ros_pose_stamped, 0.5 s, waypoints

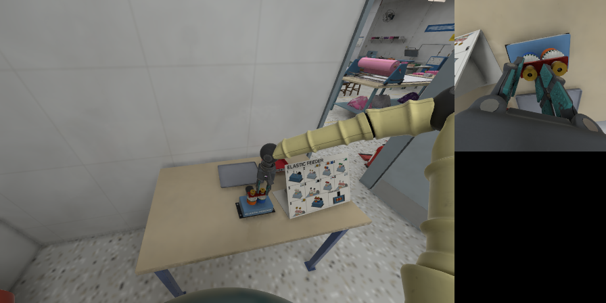R 659 -209 163, 0 0 -100, 30 95 0, 34. Camera 138 -4 784, 81 -3 -59, -4 -100 0
pose: {position: {x: 0.6594, y: -0.2092, z: 0.1629}, orientation: {x: 0.154, y: 0.988, z: -0.001, w: 0.003}}
gripper: {position: 0.0340}

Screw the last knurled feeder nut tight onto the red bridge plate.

pose: {position: {x: 0.6593, y: -0.2090, z: 0.1622}, orientation: {x: -0.219, y: 0.976, z: 0.000, w: 0.002}}
